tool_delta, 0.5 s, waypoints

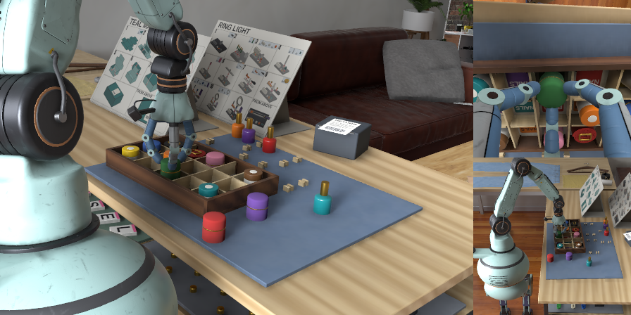R -111 439 1113, 1 100 1, -23 0 97, 34, tips 0 -26 146, 22 12 146, -21 12 146. Base. Camera 518, 2 36 93, 100 -6 0

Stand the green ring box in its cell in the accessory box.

R500500515500500500499t500499500i501501500m499501500 B500500500
